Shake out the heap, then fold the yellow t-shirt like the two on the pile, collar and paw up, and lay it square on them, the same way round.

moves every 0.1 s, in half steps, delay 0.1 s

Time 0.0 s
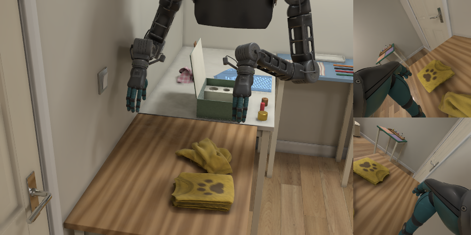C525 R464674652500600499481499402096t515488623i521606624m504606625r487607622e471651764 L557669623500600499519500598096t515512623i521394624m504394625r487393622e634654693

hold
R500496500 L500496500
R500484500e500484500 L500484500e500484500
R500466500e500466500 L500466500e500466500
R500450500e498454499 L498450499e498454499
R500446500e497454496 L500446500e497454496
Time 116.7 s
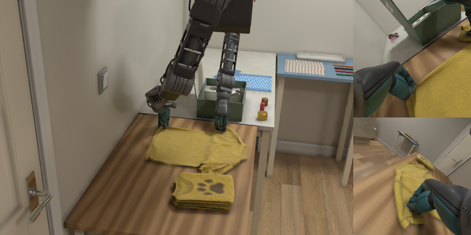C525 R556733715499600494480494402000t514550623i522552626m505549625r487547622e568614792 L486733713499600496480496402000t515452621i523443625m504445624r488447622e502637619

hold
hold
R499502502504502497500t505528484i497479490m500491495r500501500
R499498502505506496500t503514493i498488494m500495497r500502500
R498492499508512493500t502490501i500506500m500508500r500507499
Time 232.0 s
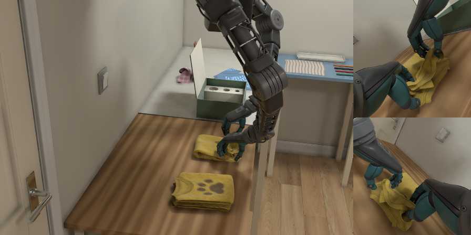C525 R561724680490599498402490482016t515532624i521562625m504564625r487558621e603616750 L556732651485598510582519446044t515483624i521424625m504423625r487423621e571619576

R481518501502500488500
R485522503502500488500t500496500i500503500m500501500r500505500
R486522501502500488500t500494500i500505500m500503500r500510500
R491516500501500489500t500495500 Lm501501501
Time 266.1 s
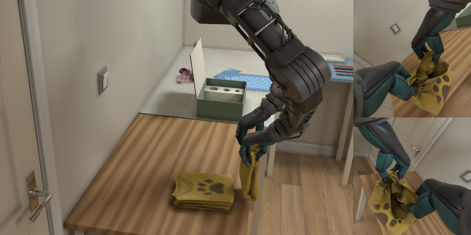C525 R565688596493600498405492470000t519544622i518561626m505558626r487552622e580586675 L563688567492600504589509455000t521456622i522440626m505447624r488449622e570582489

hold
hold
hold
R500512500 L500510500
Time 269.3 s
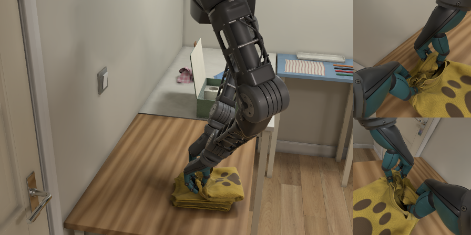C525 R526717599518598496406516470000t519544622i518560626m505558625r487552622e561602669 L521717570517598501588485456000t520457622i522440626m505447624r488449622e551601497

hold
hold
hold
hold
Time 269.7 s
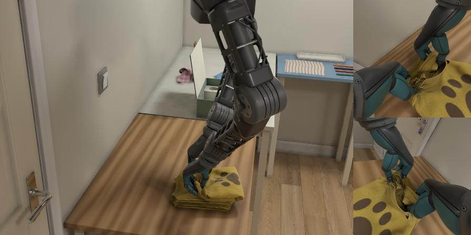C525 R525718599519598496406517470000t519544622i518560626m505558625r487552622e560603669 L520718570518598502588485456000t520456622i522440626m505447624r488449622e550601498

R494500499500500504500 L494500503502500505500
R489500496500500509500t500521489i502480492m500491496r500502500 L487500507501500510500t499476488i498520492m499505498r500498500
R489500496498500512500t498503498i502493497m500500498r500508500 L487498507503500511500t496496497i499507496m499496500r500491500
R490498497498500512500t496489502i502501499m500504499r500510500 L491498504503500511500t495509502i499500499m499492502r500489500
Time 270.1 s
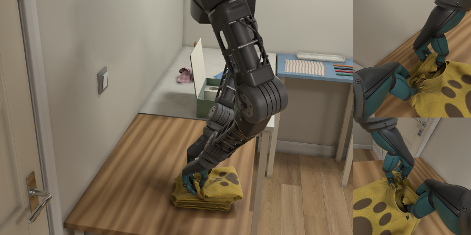C525 R523718598513599496405512470001t519543622i521560626m504558626r487555622e561603668 L518718571513599503589490456000t520457622i521440626m504446624r487447621e551601499

R495498497498500512500t495482502i500507499m500509499r501508499 L495498502502500513500t495518502i500492499m500486501r500485500
R497498496499500513500t496484502i500505500m500506500r500506500 L498498503502500513500t495515502i500495500m500491501r500494500
R498498499499500513500t498484501i500509500m500509501r500509500 L499498502503498511500t497517500i500489500m500490500r500491500
R495498497498500512500t500493500 L496498500505498512500t499506500i500496500m500496500r500496500
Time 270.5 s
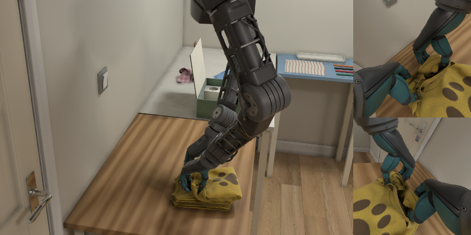C525 R522718598504600495405503470025t515526624i521566625m504567625r488565622e561603667 L517717572505600505590498456025t514474624i521434625m504433625r487434621e553601501

R488498500498500512500t500495500i500506500m500506500r500508500 L488500500504500514500t501505500i500494500m500494500r500493500
R484498500498500512500t501497500i500505500m500505500r500506500 L483500502502500513500t501503500i500495500m500495500r500494500
R481500501499500511500t500496500i500504500m500504500r500505500 L480498503503500511500t501504500i500495500m500495500r500494500
R479500500499500511500t500495500i500505500m500505500r500506500 L480498503503500511500t500505500i500495500m500495500r500495500
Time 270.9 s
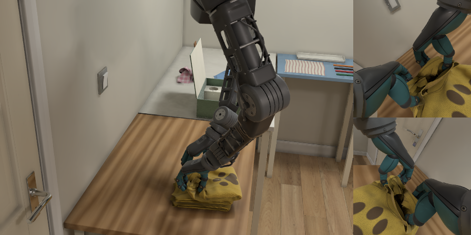C525 R519717598496600493405494470038t515520624i521573625m504574625r488574622e559604667 L514717572497600507590506456038t515479624i521427625m504426625r487426622e552601501

R479498497498500512500i500504500 L479500500503500511500t500504500i500496500m500496500r500496500
R480496498498500512500t500495500i500505500m500505500r500505500 L480498503505498512500t500505500i500495500m500495500r500495500
R481498501499500513500i500504500 L480498503505498512500t500504500i500496500m500496500r500496500
R481498501499500513500t500495500i500505500m500505500r500505500 L481498501502500513500t500505500i500495500m500495500r500495500
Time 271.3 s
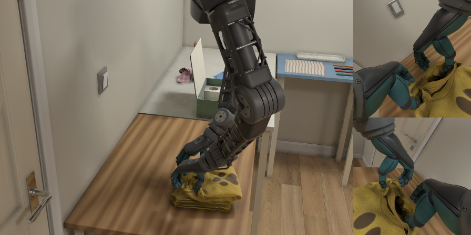C525 R515717598489599492406487470047t515516624i521578625m504578625r488579622e557605667 L510717573489599510589514457047t515484624i521422625m504422625r487421622e550602501

R479498500498500512500t500496500 L478498502502500513500t500504500i500496500r500496500
R479498500498500512500t500495500i500505500m500505500r500505500 L480498503503500511500t500505500i500495500m500495500r500495500
R479498500498500512500t500496500m500504500r500504500 L480498503503500511500t500504500i500496500r500496500
R482496499498500512500t500495500i500505500m500505500r500505500 L480496503503500511500t500505500i500495500m500495500r500495500
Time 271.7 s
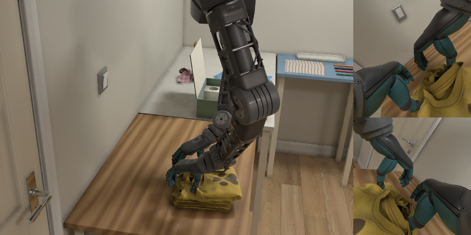C525 R510716598479597491407477470059t515510624i521584625m504584625r487585622e554606666 L505716573480597512587523457059t515490624i521416625m504416625r487415622e547604501

R481496501499500511500 L481496501505500512500i500497500r500497500
R483496502499500511500 L484498500505500512500
R483498502499500513500 L484498500502498513500
R486498504498500512500 L486498501501498510500
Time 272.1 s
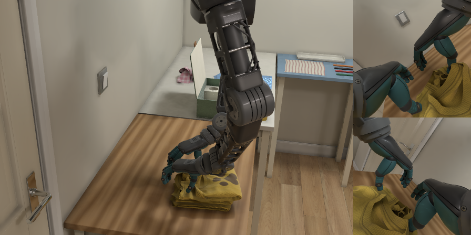C525 R506715598471595490410469470065t514507624i521587625m504587625r487588622e551607666 L501716573472595514585531458065t515493624i521413625m504413625r487412622e544605502

R486500501 L487498499501500507500
R483500502501500503500 L483500497
R483500502 L482500499
R485500503 L484500500
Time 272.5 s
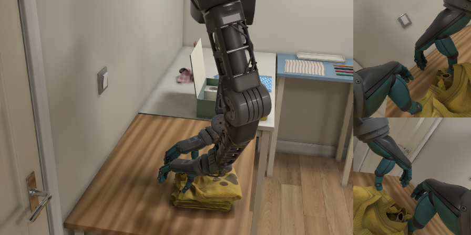C525 R503715598467594490411466470066t514507624i521587625m504587625r487588622e550608666 L498715573469594514584534459065t515493624i521413625m504413625r487412622e543606503

R485500503 L484500500
R483500502 L482500499
R483500502 L484500500
R483500502 L484500500
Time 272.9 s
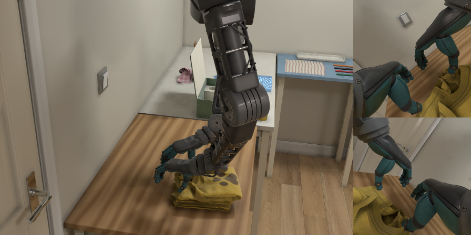C525 R500715599467594490411466470066t514507624i521587625m504587625r487588622e549608666 L495715573469594514584534458065t515493624i521413625m504413625r487412622e541606502

R483500502 L482500499
R485500503 L481500501
R482500504 L482500499
R485500503 L486500501
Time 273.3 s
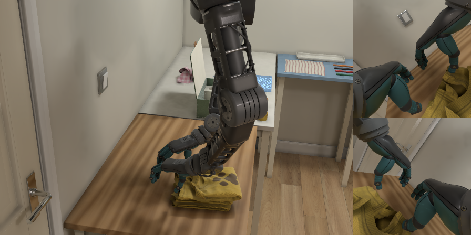C525 R496715599467594490411466470066t514507624i521587625m504587625r487588622e548609666 L491715573469594514584534459065t515493624i521413625m504413625r487412622e540607503

R490500501 L491500500
hold
hold
hold
R500490500500500496500t501501500i500499500m500499500r500499500 L500488500499500497500t500499500i500501500m500501500r500501500
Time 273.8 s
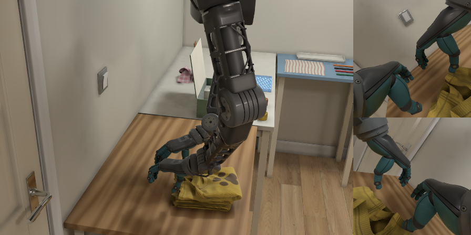C525 R495715600467594490411466470066t514507624i521587625m504587625r487588622e547609666 L490715573469594514584534459065t515493624i521413625m504413625r487412622e540607503

R501476503502500492500t501502500m499500500r500495500 L502476501498502492500t500497500i500504500m500504500r500503500
R504462505504498489500t501509500i500495500m500498500r500493500e530482533 L505462498495502488500t501491500m500502500
R508458507506496485500t500505500i500495500m500495500r500496500 L508456498493504484500t500495500i500504500m500504500r500504500
R511458509506496481500i500495500r500498500 L514458499492504482500t500493500i500504500r500504500
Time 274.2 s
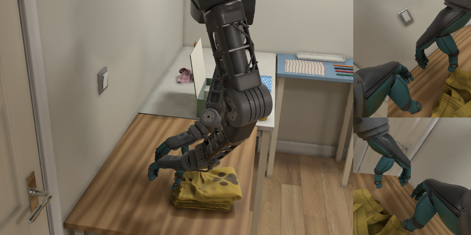C525 R496711600472596491409471470062t515509624i521586625m504587625r487584622e551607670 L491711573474596513586529457060t515490624i521416625m504415625r487415622e544604500

R515464510507496479500t500503500i500495500m500495500r500497500 L519464499490506481500t501484498i500510499m500506499r500506500e543476489
R522470510507494479500t499500500i500499500m500499500 L528470499490506481500t500498500i500504500m500505500e532478488
R528474511509492480500t500509500i500495500m500498500r500495500 L535472499489506483500t500493499i500505500r500505500
R537476511509494480500t500504500m500495500r500496500 L547476498488506480500t499505501i500500501m500503501
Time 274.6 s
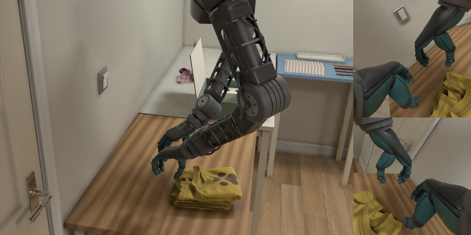C525 R499704602486599495407486466052t515514624i521580625m504581625r487580622e559602674 L495704573487599507587515453040t516478623i521424625m504420625r487420622e553599497

R542482512509494480500t500504500i500495500r500496500 L554482498488508480500t500495500i500504500m500501500r500504500
R538488510507496483500t500501500m500495500 L547490498491506483500t501487498i500508499m500504499
R530494508504496489500t500506500i500497500m500499500 L538496498493504487500t500497500i500503500m500502500
R519498503502498492500t501515498i500493499m500497499 L521498500t500505500i500498500m500503500
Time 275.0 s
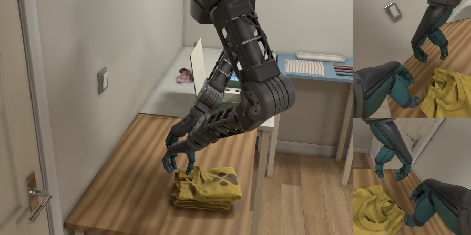C525 R508700604501600501408501461042t515519624i521575625m504576625r488575622e562598680 L506700572501600500586499449031t516472623i521429625m504424625r487425622e553596491

Rt500503500i500498500m500498500 Lt499510501
R500500500t500496500i500501500m500499500 Lm500501500
Rt499491501i500504501
hold
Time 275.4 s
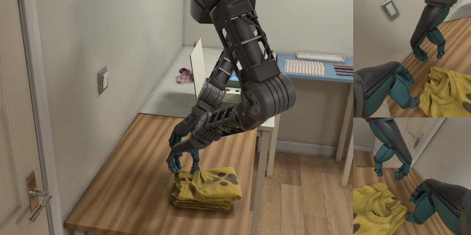C525 R510700604504600501408504461035t515523624i521573625m504574625r488575622e562598680 L508700572503600499585497448040t515480624i521425625m504426625r487425622e553596491

R503502499 L502502501498500499500
R511504497500504500500 L508506502498498499500
R519508495501508498500 L515514506497496496500
R528514490503512495500 L523520508497496496500
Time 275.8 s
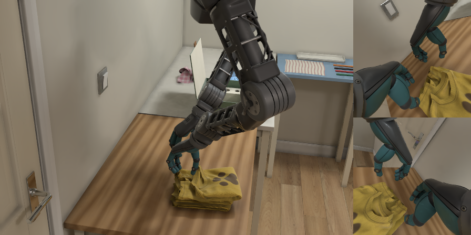C525 R511700604504600501408504461040t515519624i521575626m504575625r488575622e562598680 L508700572503600498586496448040t515481624i521425625m504426625r487425622e553596492

R528518490503514495500 L522524510497496496500
R525520491503516495500 L523528508496494495500
R522524494503516495500 L518530505497494494500
R516524495503514495500 L513530505497494494500
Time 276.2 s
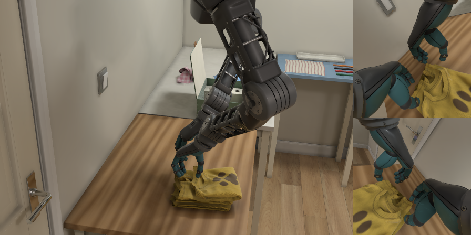C525 R517704602507600502404508472040t515519624i521575626m504575625r488575622e566598672 L513706574507600496587492452040t515481624i521425625m504426625r487425622e555598498

R512526495502510497500 L508530502497496496500
R506528497501506498500 L506530501
R504532497 L503532499
R503534499 L503534499e501510523
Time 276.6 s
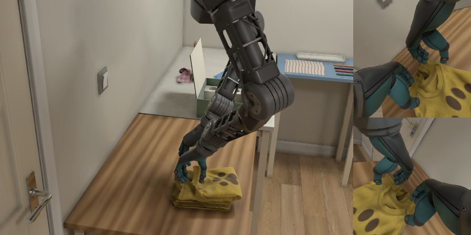C525 R519710602510599503403510478040t515519624i521575626m504575625r488575622e565600668 L515712574509599495588489454040t515481624i521425625m504426625r487425622e555600502

R504532500 L503532499
R503526499 L504524500
R501516498 L499516497
hold
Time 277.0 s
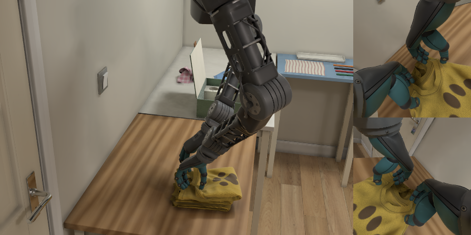C525 R519716602510599503403510478040t515519624i521575626m504575625r488575622e563602665 L516718574509599495588489454040t515481624i521425625m504426625r487425622e554602505

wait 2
L500500500
Rt500501500i500499500r500497500 Lr500503500
R500502500t501508499i500495499m500498500 Lt501493500i500504500m500502500r500505500
Rt500505500i500495500m500496500r500495500 L500502500t500496500m500504500r500504500
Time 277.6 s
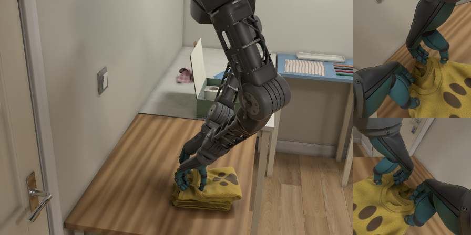C525 R520716602510599503403510478039t515520624i521574626m504575625r488574622e563602665 L516718574509599495588489454040t515481624i521425625m504426625r487427622e554602506

R501502498i500496500m500495500 Lt500499500i500502500m500501500r500503500
R501502498t500505500i500497500m500499500r500495500 L502502501t501487497i500508498m500505499r500504500
R503502499t502521494i500488497m500495498r500495500 L503502499t502472492i499516496m500508498
R502502501t504534487i499481494m500490497r500495500 L503504499t504463486i499521494m500511497
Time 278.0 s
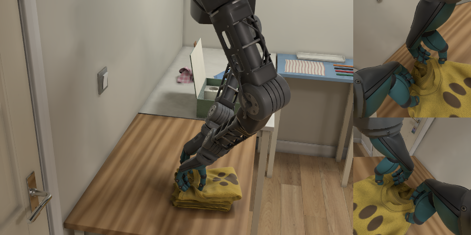C525 R520716602510599503403510478028t515527624i521569625m504571625r488569622e563602665 L516719574509599495588489454026t516472623i521432624m504430625r487432622e554602506

R502502501t503531487i499481494m500489497r500496500 Li499516495m501510497r500503500
R500502500t501514494i500491497r500496500 Lt502488495i500509497r500505500
Rt501505499i500493499m500498501r500496500 Lt501496500i500507499m500502501r500506500
Rt500500501i500495499r500496500 Lt501501502i500505500r500505500
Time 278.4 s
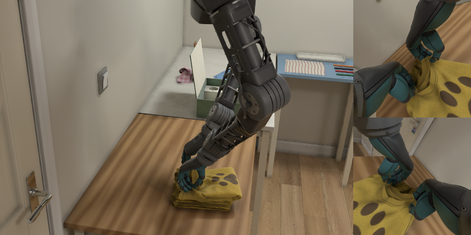C525 R520717602510599503403510478000t516547618i521559623m504560622r488563622e563602665 L516719574509599495588489454000t516453618i520440623m505441622r487436622e554602506

Rt500497502i500496499m500501501r500496500 Lt500504503i500504500m499499502r500504500
Rt500497502i500496499m500499500r500496500 Lt500504502m500501501r500504500
Rt500497502i500497500m500500501 Lt500505502i500502500r500504500
Rt500501500i500496499m500499500 Lt500502501i500502500
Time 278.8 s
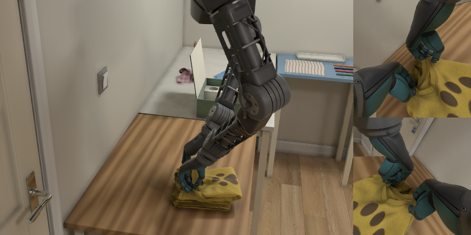C525 R520717602510599503403510478001t516543621i521558624m504561624r488558622e563602665 L516719574509599495588489454001t516457621i521442624m504440624r487442622e554602506

Rt501512495i500491497m500496499r500499500 Lt501495499i500505499m500503500
Rt503521490i499486494m500493497r500499500 Lt501487495i500509497m500504499r500501500
Rt503525487i499483493m500492497 Lt503476488i499515494m500508497r500501500
Rt504525486m501493497r500499500 Lt503474485i499518492m500508496r500502500
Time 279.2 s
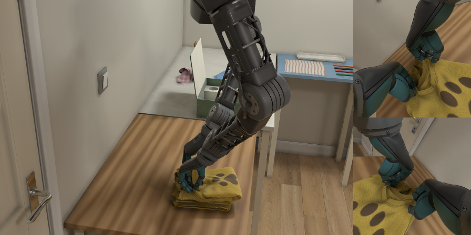C525 R520717602510599503403510478000t516545621i521557624m504557623r488557622e563602665 L516719574509599495588489454000t516456621i521443624m504444624r487444622e554602506

Rt504525486i499481492m501493498r500498500 Lt504473485i499519492m500507497
Rt504525486 Li500520491r500502500
Ri499480491m500492497r500498500 Lt505473485m501506498r500502500
Rt506526485r500498500 Li501521491m501507498
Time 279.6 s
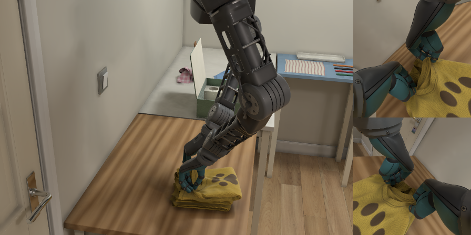C525 R520717602510599503403510478000t514546620i517557624m504557624r488555622e563602665 L516719574509599495588489454000t514455621i518442624m504447623r487446622e554602506

Ri500479491
Ri492483493m501491497r500498500 Lt507472485i503522491m501507497r500501500
Lt507472484r500501500
Rt505524486i494482492 Lt507471484i503522490m501507496r500502500
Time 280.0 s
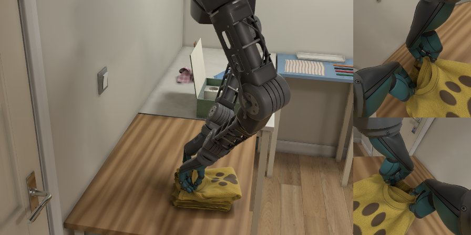C525 R520717602510599503403510478000t516548620i527554624m504556624r488553622e563602665 L516719574509599495588489454000t513455621i517443625m504447623r487448622e554602506

Rt504525486m501490496r500499500 Li502523490m500508496
Ri493482491 Li502523490
Rt506525486i500478490m501489495
Rr500499500 Lr500501500
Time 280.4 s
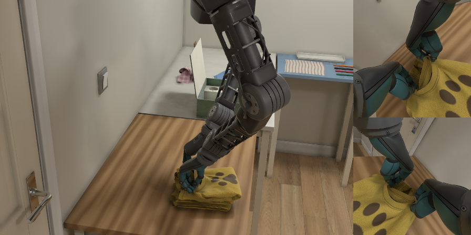C525 R520717602510599503403510478000t512549620i519556625m504559626r488552622e563602665 L516719574509599495588489454000t515448619i522447624m504450622r487449622e554602506

R498496499m501487494 L498494499m501506498
R496492500t507526485i500477489 L497490498
R493486501 L494482499
R492482502 L492478498i497520491
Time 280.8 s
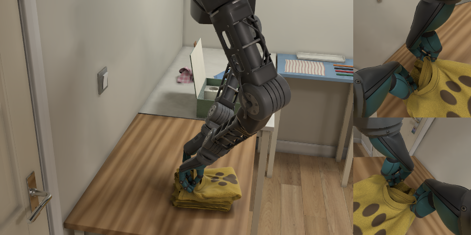C525 R519716601510599503403510478000t512549620i520556625m503559626r488551622e563602665 L516718574509599495588489454000t515448619i522447624m504450623r487450622e554602505

R490478501r500499500 L492474498
R492482502 L492478498i497520490r500501500
Lt505477486m500507497
hold
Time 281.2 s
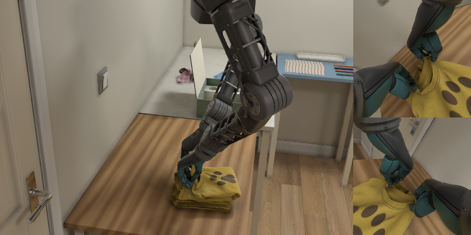C525 R518712602510599503403510478000t513549620i521557626m503559626r488550622e564601667 L514713573509599495588489454000t515448619i523448625m504450623r487451622e555601502

hold
L500500500i497519490
Lt506478487
L500498500t504486492i498514493m501503498r500498500
L501496498501498503500t502504501i499501498m501496500r500492500
